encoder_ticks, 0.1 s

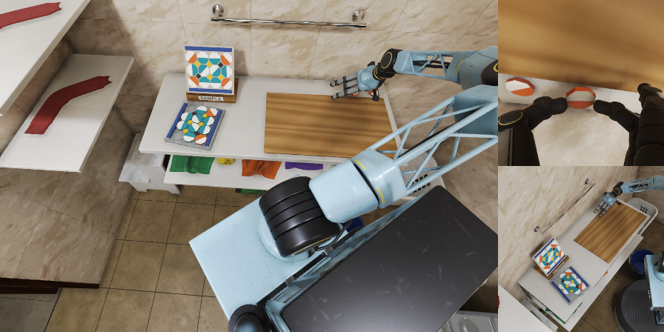R joints 102 66 52 90 -52 29 -99, 441 -732 50, 43 -15 -89, 44 90 6, 41, tips 0 -34 158, 30 106 171, 0 31 160, -30 106 171. Torso joints 540. Camera -6 167 854, 40 -26 -88, -55 -84 0
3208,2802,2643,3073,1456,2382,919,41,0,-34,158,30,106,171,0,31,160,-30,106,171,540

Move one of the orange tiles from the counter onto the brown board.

3241,2794,2634,3120,1450,2355,913,27,0,-31,157,30,105,171,0,26,159,-30,107,170,541
